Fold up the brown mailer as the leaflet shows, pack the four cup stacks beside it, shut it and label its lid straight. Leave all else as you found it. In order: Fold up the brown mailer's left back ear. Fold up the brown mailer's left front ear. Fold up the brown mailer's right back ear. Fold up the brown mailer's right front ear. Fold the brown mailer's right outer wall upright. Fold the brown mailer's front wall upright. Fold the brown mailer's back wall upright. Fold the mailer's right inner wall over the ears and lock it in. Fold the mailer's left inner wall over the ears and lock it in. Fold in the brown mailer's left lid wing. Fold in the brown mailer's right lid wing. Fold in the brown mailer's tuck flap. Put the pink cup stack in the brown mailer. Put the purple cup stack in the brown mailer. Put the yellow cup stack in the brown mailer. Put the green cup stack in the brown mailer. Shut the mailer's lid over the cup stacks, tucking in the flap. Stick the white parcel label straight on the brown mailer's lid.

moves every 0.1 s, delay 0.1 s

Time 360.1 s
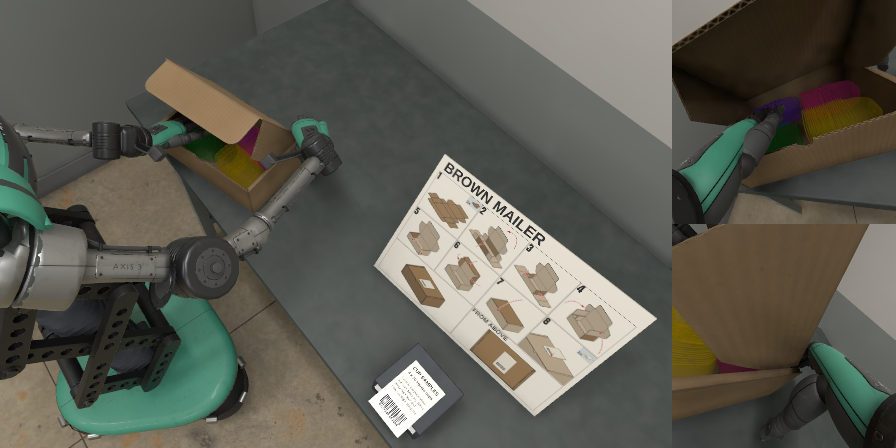C561 R485730426495598521478479595096t515487623i521606624m504606625r487607621l472605602e450671326 L421730421528596500456513411030t556396574i527356597m504347601r482355597l461380589e313693415

hold
Ll499498497
hold
Ll499497496
Ll498497496
Ll498497496
Ll498497495
Ll499498497
Ll500498498
hold
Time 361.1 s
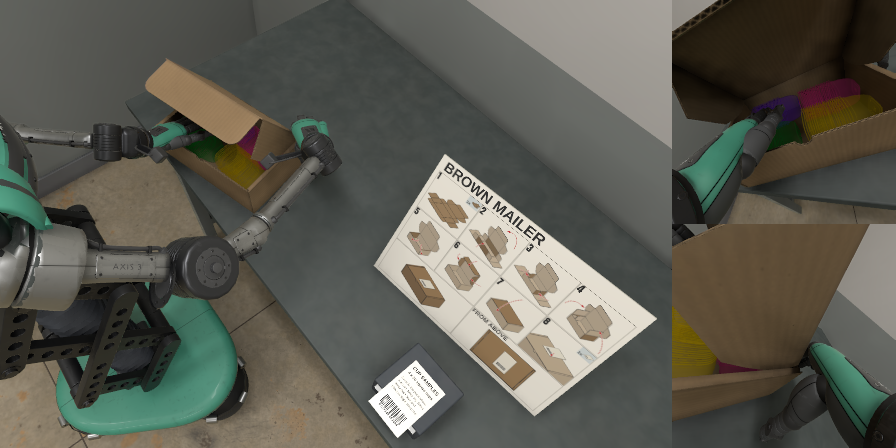C561 R485730426495598521478479595096t515487623i521606624m504606625r487607621l472605602e450671326 L421731421528596500456513411030t556396574i527356597m504347601r482355597l460378586e313693415

hold
Ll500498498
hold
hold
Ll500501501
hold
hold
Ll500501501
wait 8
L501500498
L503500497
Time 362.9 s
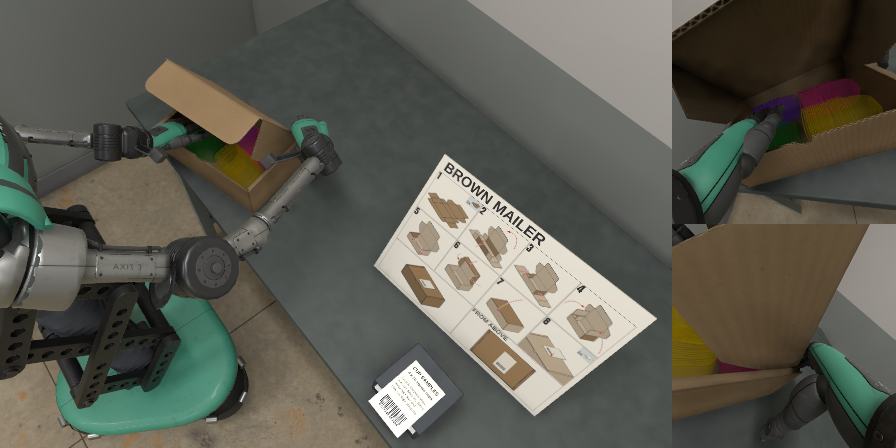C561 R485730426495598521478479595096t515487623i521606624m504606625r487607621l472605602e450671326 L421731421528596500456513411030t556396574i527356597m504347601r482355597l460377585e313693415

L505500496
L505499497
L505500497
L504500497
L504500496
